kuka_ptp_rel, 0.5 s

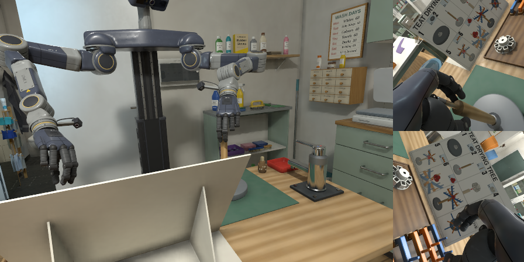R joints 68 95 -128 91 29 1 45, 545 -334 165, 34 -9 -94, 78 59 22, 46, tips 15 17 124, 24 77 125, 6 77 125, -10 40 66, -21 39 60. L joints 55 84 -102 103 65 -46 27, 504 156 202, -1 0 -100, -86 51 0, 29, tips 15 -25 124, 24 -69 125, 6 -69 125, -10 -40 66, -21 -39 59. Torso joints 711. Base. Camera 1178 -178 402, -92 32 -23, 34 94 -5

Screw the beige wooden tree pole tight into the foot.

R: PTP_REL {A1 -0.04, A2 -0.03, A3 -0.04, A4 -0.09, A5 0.01, A6 0.07, A7 0.01}
R: GRIP(45.8)
L: PTP_REL {A1 -14.68, A2 -7.25, A3 5.45, A4 1.51, A5 -24.22, A6 -39.95, A7 58.74}
L: GRIP(29.2)
